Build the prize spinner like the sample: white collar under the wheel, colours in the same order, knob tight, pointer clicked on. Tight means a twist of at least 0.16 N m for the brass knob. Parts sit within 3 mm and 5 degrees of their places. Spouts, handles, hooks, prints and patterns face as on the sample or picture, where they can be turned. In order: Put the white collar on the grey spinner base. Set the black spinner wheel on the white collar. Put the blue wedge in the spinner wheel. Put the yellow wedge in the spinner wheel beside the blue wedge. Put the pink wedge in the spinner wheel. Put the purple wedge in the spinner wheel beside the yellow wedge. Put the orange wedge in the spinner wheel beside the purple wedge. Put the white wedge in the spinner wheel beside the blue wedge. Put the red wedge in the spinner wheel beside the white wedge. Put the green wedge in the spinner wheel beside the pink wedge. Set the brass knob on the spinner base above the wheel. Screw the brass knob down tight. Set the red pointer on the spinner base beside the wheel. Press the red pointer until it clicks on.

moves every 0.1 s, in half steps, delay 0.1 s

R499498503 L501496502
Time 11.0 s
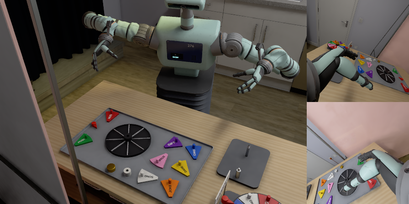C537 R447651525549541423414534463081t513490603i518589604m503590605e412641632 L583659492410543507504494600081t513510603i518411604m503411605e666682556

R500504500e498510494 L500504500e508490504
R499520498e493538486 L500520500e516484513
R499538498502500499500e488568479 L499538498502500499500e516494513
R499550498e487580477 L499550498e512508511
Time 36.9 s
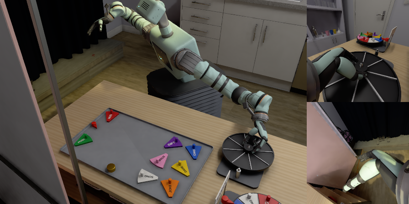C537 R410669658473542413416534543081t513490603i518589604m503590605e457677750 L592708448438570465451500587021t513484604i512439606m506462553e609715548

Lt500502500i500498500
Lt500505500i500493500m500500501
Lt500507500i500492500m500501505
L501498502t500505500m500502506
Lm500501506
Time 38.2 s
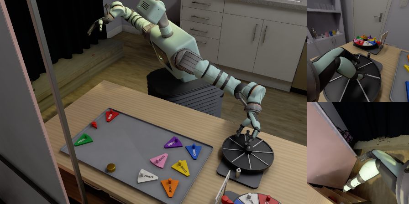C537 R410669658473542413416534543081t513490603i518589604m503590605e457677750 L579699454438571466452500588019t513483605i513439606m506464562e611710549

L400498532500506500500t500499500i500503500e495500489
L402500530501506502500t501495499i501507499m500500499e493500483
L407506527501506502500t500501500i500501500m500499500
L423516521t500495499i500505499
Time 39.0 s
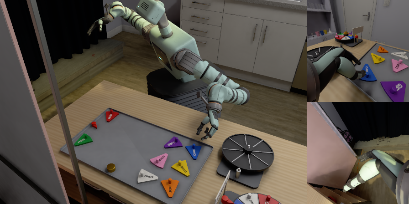C537 R410669658473542413416534543081t513490603i518589604m503590605e457678750 L545706463436571469457501590011t513478604i513444605m505464562e607714545

L497518499
L500510500
hold
hold
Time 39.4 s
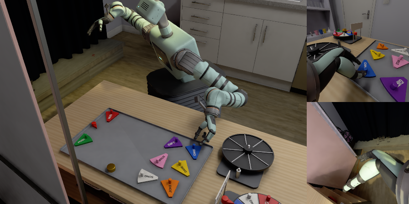C537 R410669658473542413416534543081t513490603i518589604m503590605e457678750 L544710463436571470457501590013t513479605i513443606m505464562e607716545

L501496502
L500498500
L496504498500502500500
L489510495
L487516495501502502500
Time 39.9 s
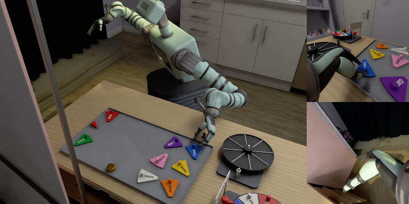C537 R410669658473542413416534543081t513490603i518589604m503590605e457678750 L542712462436571470458500591013t513479605i513443606m505464562e606717545

L487516495t500496500i499504500
L489512495t500494500i500506500
L495508496t500494500i500507500
Lt500494500i501507500
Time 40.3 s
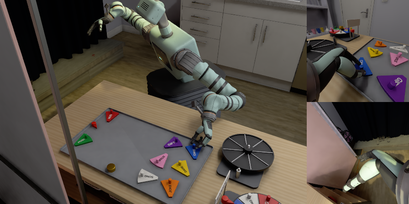C537 R410669658473542413416534543081t513490603i518589604m503590605e457678750 L540715461435570471459500591008t513476605i513446606m505464562e604719544

L500498500t500495500i501507500
Lt500495500i501507500
Lt500497499i500505498
Lt501491497i502510496m500500498
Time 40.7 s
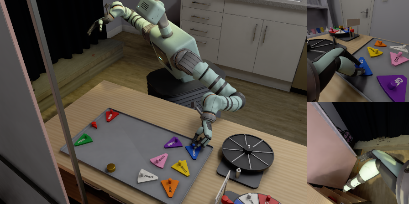C537 R410669658473542413416534543081t513490603i518589604m503590605e457678750 L540715461435571471459500591002t513472605i513452607m505464562e604719544

Lt501486495i502514494m500500497
Lt502485494
L501494502t501484494i502515494m500500497
L501478502t502485495m500500497
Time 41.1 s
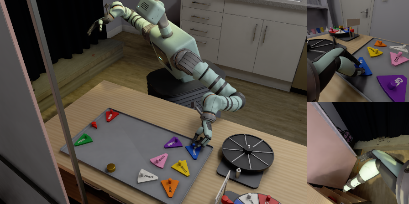C537 R410669658473542413416534543081t513490603i518589604m503590605e457678750 L540715461435571471459500591001t513471604i513452606m505463559e604719544

L503460501t501488496i502513495
L507442503502500499500t501492498i501509497m500500497e509464477
L514426503502504499500t501493498i501507498
L536424502503512501500m500500497
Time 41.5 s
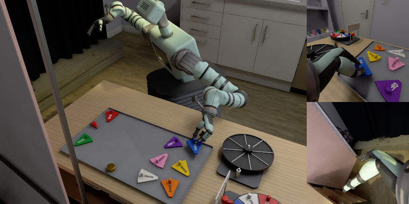C537 R410669658473542413416534543081t513490603i518589604m503590605e457678750 L541706461435571472459499591001t512472605i513452606m505463557e605714541

L561430504504518499500t501491497i501509497
L584454506504522499500t501489497i502511496m500499498e519482521
L597478507506524501500t501488497i502512496e515496526
L601492506507524500500t501487496i502513495m500499499e514496524
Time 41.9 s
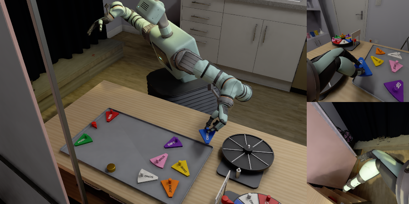C537 R410669658473542413416534543081t513490603i518589604m503590605e457678750 L558694462432572486475495597001t513472605i513452606m505463554e611706544

L601496506506522498500t502486495i503514494e512490518
L602498508506522498500t502485495i503515494m500500499e511486512
L601500509505522497500
L597498507505522497500
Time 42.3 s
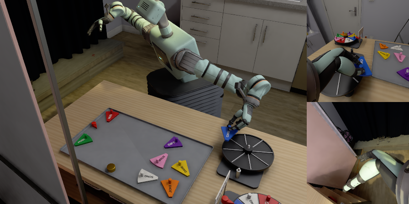C537 R410669658473542413416534543081t513490603i518589604m503590605e457678750 L577694464432573500490491599001t513471605i515453606m505462553e613704547

L591498506505522497500
L581502505503518498500
L567510505503512498500e499480488
L549518505503508498500e494498492
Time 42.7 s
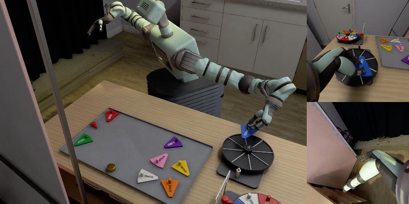C537 R410669658473542413416534543081t513490603i518589604m503590605e457678750 L598695466434574513506488599001t512471605i515452606m505462553e614696545

L532522505
L518522502
L506516501t503488496i500513495
L501506502t503492498i499509497
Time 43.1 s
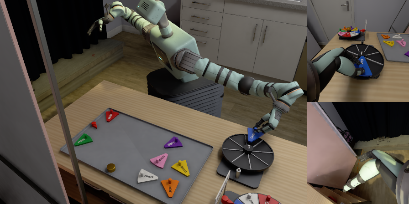C537 R410669658473542413416534543081t513490603i518589604m503590605e457677750 L602700466434574515507487599001t512471605i515452606m505462553e614698544

L501500502499500498500t503493498i500507498
Lm500500501
hold
L501498502t500493498m500500502
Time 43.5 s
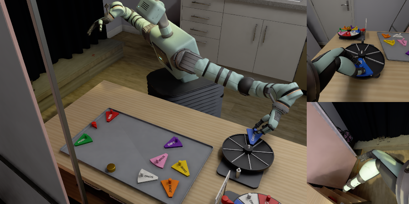C537 R410669658473542413416534543081t513490603i518589604m503590605e457677750 L602701466435574514507487599002t515471605i514452606m505462553e614698545

L501506502499502503500
L501514502499504506500
L500514500
L500512500
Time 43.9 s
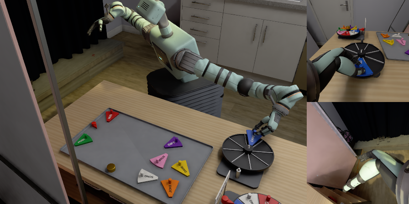C537 R410669658473542413416534543081t513490603i518589604m503590605e457677750 L602703466433573515509488599002t514471605i514452606m505462555e613700544

L499508498498500501500
L498506497497500502500
L499506498493500505500
L500506500487500506500t500495499i500506498
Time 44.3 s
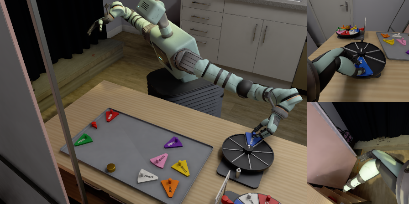C537 R410669658473542413416534543081t513490603i518589604m503590605e457677750 L601706465432572513510491599002t514471605i514452606m505462555e612703544

L501504502486500507500t500498499i500502499
L503504505487500509500t501500500i500499500
L503502505492500506500t501501500i501498500
Lt501502500i500498500
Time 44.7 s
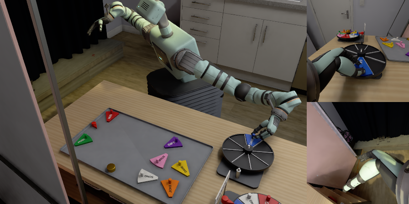C537 R410669658473542413416534543081t513490603i518589604m503590605e457677750 L602707465428569507510500600004t514473605i514450606m505462555e611708546

Lt500503500i500498500
Lt500505500i499493500m500500501
Lt499506500i499492500m500500502
Lt499504499i499494499m500502504
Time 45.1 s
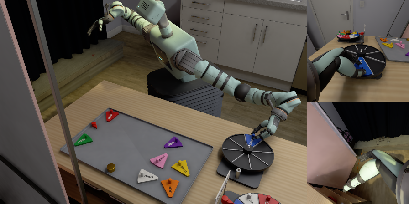C537 R410669658473542413416534543081t513490603i518589604m503590605e457677750 L602707465428569507510500600011t514477605i513445606m505462556e611708546

hold
Lt499500500m500500503
L503492501m500499503
L503476501m500499503
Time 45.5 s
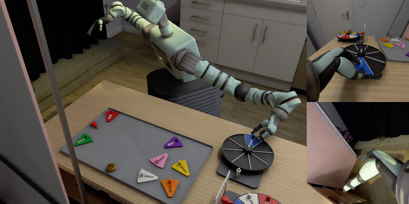C537 R410669658473542413416534543081t513490603i518589604m503590605e457677750 L602707465428569507510500600014t513479605i513442605m505463560e611708546

L506454501m500500502
L504432499498498494500e512456489
L497420495498496487500m500500501e511446485
L470422481498496479500e505446479
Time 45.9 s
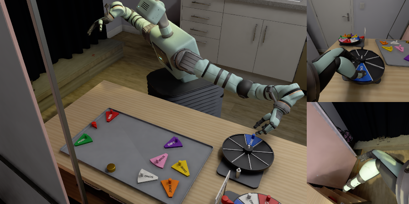C537 R410669658473542413416534543081t513490603i518589604m503590605e457677750 L602694464432573506509500600013t513479605i513442605m505463561e613699544

L443436466498494472500e498452475
L424464455499490470500e490468471
L411488452499490474500e480482460
L406498451499492481500
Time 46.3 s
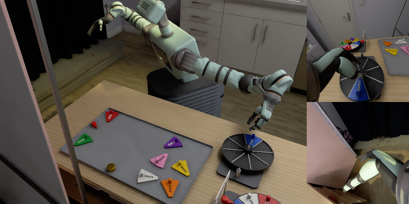C537 R410669658473542413416534543081t513490603i518589604m503590605e457677750 L587686455449586502503499600013t513479605i513442605m505463562e611691537

L405502453498490487500
L404504459498490494500
L404504466498490501500e471496461
L402504473499490506500
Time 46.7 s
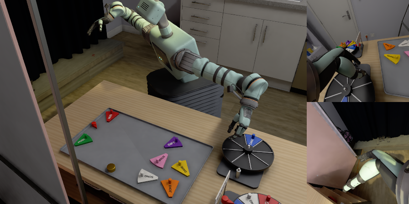C537 R410669658473542413416534543081t513490603i518589604m503590605e457678750 L568687446454589499496500600013t513479605i513442605m505463562e607688531

L399506479498492511500
L399508487496492519500
L403512489498490526500
L414526488497490531500
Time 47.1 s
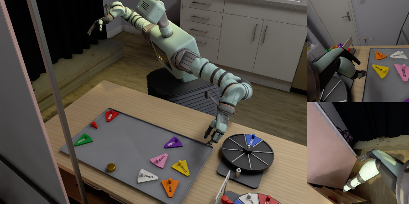C537 R410669658473542413416534543081t513490603i518589604m503590605e457677750 L542690441444582493488500599013t513479605i513442605m505463562e600689523

L428542491495492532500
L451556495495494528500
L472562498496496522500
L486558500499498516500e491558511
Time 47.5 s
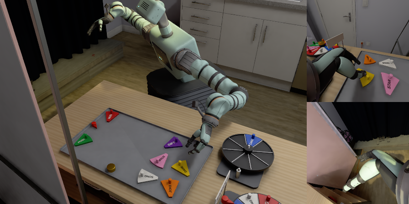C537 R410669658473542413416534543081t513490603i518589604m503590605e457677750 L530701439429569488484500599013t513479605i513442605m505463562e597700523

L494548502
L498532501
L501518502
L502508503
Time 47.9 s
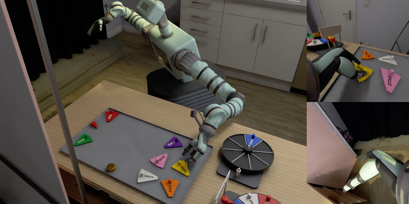C537 R410669658473542413416534543081t513490603i518589604m503590605e457678750 L528709439427567488483500599013t513479605i513442605m505463562e596706525

hold
hold
hold
Le504488499
Le514468500
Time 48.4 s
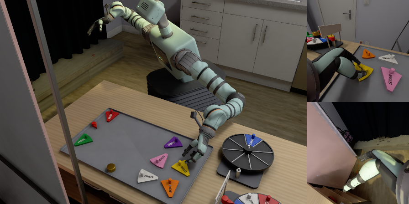C537 R410669658473542413416534543081t513490603i518589604m503590605e457678750 L528710439427567488483500599013t513479605i513442605m505463562e596707525

L503496501e519452499
Le518454502
hold
hold
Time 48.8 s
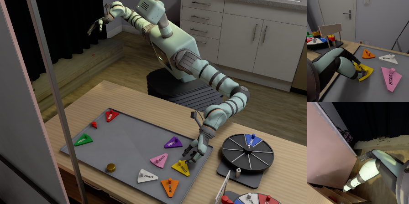C537 R410669658473542413416534543081t513490603i518589604m503590605e457677750 L529710439427567488483500599013t513479605i513442605m505463562e600698525

hold
L493504500
L486512500498500501500
L483516500
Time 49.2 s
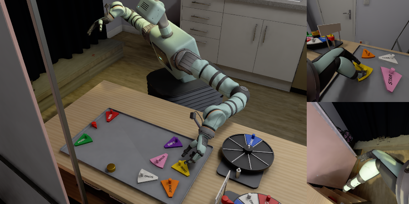C537 R410669658473542413416534543081t513490603i518589604m503590605e457678750 L527712439427567487483500599013t513479605i513442605m505463562e600699525

L483516500t500496500i500502500
L487514499t500494500i500504500
L493508500i500504500
L497502502t500494500i500504500
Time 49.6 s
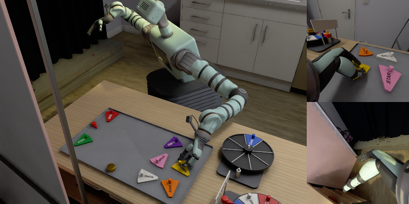C537 R410669658473542413416534543081t513490603i518589604m503590605e457678750 L524715438427567487483500599009t513475605i513444605m505463562e598700524

Lt500495500i500505500
L501496502t500495500
Lt500494500i500505500
Lt500497499i500502499
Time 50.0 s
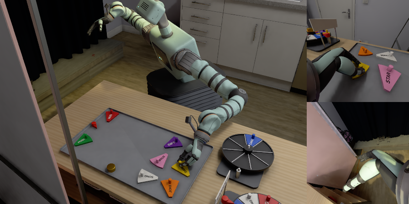C537 R410669658473542413416534543081t513490603i518589604m503590605e457678750 L523715438427567487483500599002t513470605i513448606m505463562e598700524

Lt500493497i501507498m500500499
Lt501488495i502512496m500500497
L501494502t501486494i502513495
L501478502i502514495m500500497
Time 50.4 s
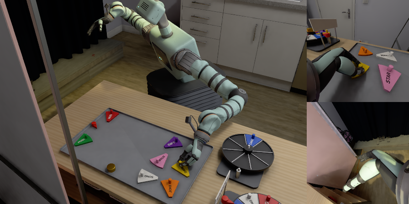C537 R410669658473542413416534543081t513490603i518589604m503590605e457678750 L523715438427567487483500599000t513469604i513449605m505463561e598700524

L504458502t501487495m500500497
L516440509
L528430517500502500500m500500497
L552434527503506501500
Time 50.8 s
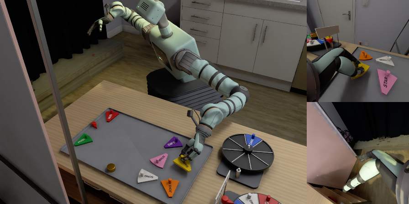C537 R410669658473542413416534543081t513490603i518589604m503590605e457678750 L527704440427567488484500599000t513468604i513450605m506463557e600695524

L574446537505508504500
L586460541505510504500m500500498
L591472545507512503500
L594480545507512503500
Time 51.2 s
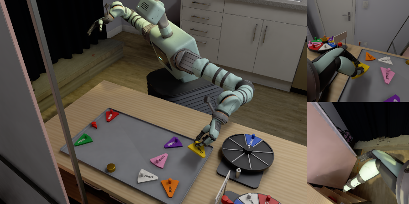C537 R410669658473542413416534543081t513490603i518589604m503590605e457678750 L542696447425566494490497599000t513468604i513450605m506463555e607694531

L595488544505512504500m500499498
L594494545507512503500
L595498547507512503500
L594498545507510503500
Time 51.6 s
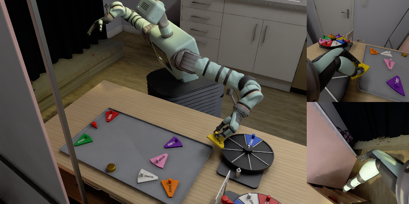C537 R410669658473542413416534543081t513490603i518589604m503590605e457678750 L565694458423564505499492600000t512468604i513450605m506462553e615695545

L590500543506510501500e514500531
L579504538506510501500e510502525
L567510531506508501500
L550520524
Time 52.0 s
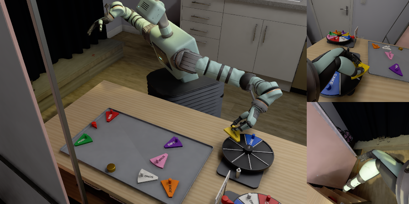C537 R410669658473542413416534543081t513490603i518589604m503590605e457677750 L582695467423563512506488599000t512468604i513450605m506462553e617695551

L533526516
L517524510
L505516504t502488496
L501508502
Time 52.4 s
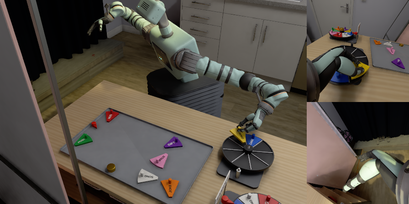C537 R410669658473542413416534543081t513490603i518589604m503590605e457677750 L586700469423563513506487599000t512468604i513450605m506462553e618697554

hold
L501498502500502500500
hold
hold
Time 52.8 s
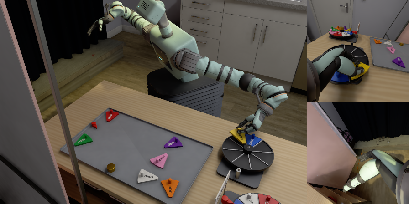C537 R410669658473542413416534543081t513490603i518589604m503590605e457677750 L586701469423563514507487599000t513469604i513450605m506462553e617698554

L500506500503498501500
L500514500504496499500
L501514502504496499500
L503510501
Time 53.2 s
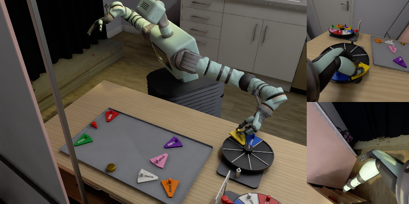C537 R410669658473542413416534543081t513490603i518589604m503590605e457677750 L586703469423563514505485599000t513469604i513450605m506462553e617699554

L502508496499500498500
L503506493494500499500
L502504496491500497500
L502504499488500496500t502490497i502510497
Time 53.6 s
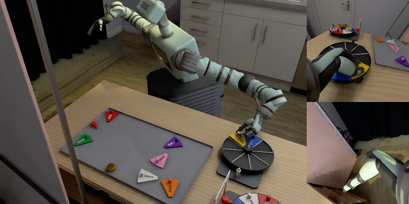C537 R410669658473542413416534543081t513490603i518589604m503590605e457677750 L586706467424564512505488599000t513469604i513450605m506462553e617701554

L501504502485500496500t501496499i501503499
L501504504485500496500t500501500i500499500
L501500504i500498500
L502498503496500501500t500502500
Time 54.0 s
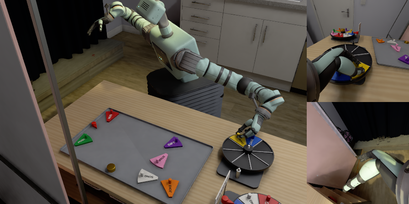C537 R410669658473542413416534543081t513490603i518589604m503590605e457677750 L586707467426567506504497600002t513470605i513449605m506462553e616705556

L501498502498500501500t500502500i500498500
Lt500507500i499494500m500500501
Lt500507500m500499503
Li499496500m500502506
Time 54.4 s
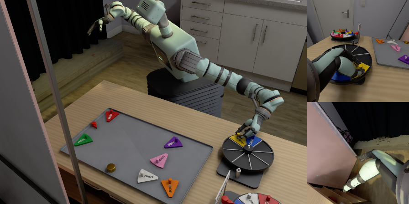C537 R410669658473542413416534543081t513490603i518589604m503590605e457677750 L586707467426567505505498600010t513476605i513444605m506462554e616706556

Li500499500m500502506
L504488502m500501503
L507470500t500501500m500500502e503486493
L494460495m500500502e503482486
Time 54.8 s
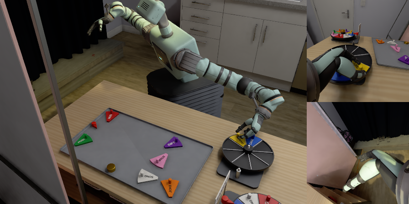C537 R410669658473542413416534543081t513490603i518589604m503590605e457677750 L586706467426567505504497600013t513478605i513442605m506463559e616705556

L467462486m500501503
L438470477m500500502
L419482473m500500502
L408492471
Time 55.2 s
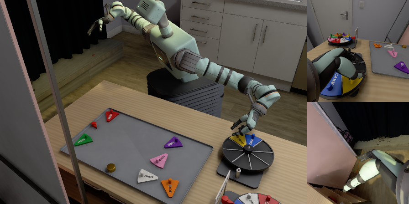C537 R410669658473542413416534543081t513490603i518589604m503590605e457677750 L577699464426567505505497600013t513479605i513442605m506464561e616701552

Re501500502 L406496472498498501500e480506460
L406500472e476510458
L406502472497498499500
L408504471497498499500
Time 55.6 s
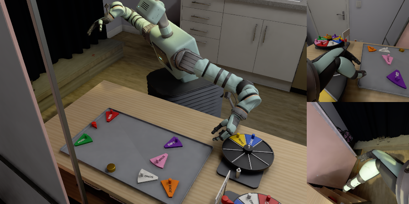C537 R410669658473542413416534543081t513490603i518589604m503590605e458677750 L553699456426567504504498600013t513479605i513442605m506464562e611701540

L408508471498498501500
L406510472498498501500
L406510472
L409510473498498501500e457498447
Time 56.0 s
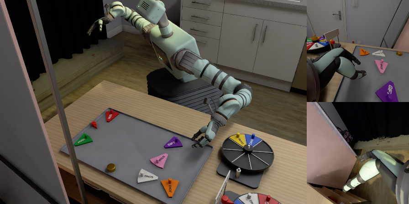C537 R410669658473542413416534543081t513490603i518589604m503590605e458677750 L534701450426567503503499600013t513479605i513442605m506464562e606700532

L413510472
L420510475497498499500
L432512479
L447516486500498500500
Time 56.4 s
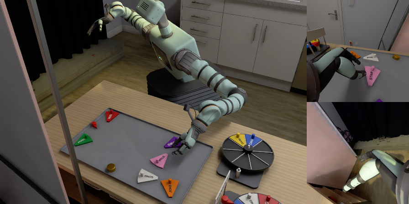C537 R410669658473542413416534543081t513490603i518589604m503590605e457677750 L514705444426567501502500600013t513479605i513442605m506464562e594698520

L460518491
L472516495
L486516497
L494510502
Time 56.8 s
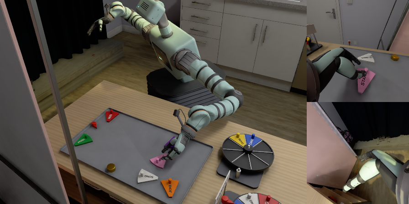C537 R410669658473542413416534543081t513490603i518589604m503590605e458677750 L507709442426567501501500600013t513479605i513442605m506464562e591698517

hold
L501498502
hold
hold
L496504501
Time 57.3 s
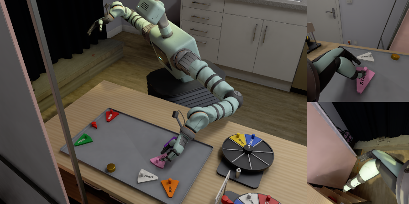C537 R410669658473542413416534543081t513490603i518589604m503590605e458677750 L506710442426567501501500600013t513479605i513442605m506464562e590698517

L488512501498498501500
L486514500
L484516501t500497500i500503500
L488512501t500495500i500505500
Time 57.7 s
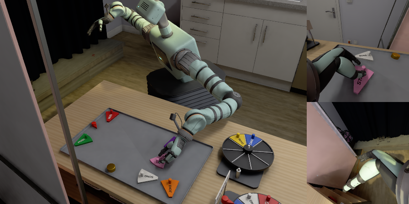C537 R410669658473542413416534543081t513490603i518589604m503590605e458677750 L503714442425567500500500600013t513478605i513443605m506464562e589700516

L493508500t500495500i500505500
Lt500495500i500505500
Lt500495500i500505500
L501496502t500495500i501505500
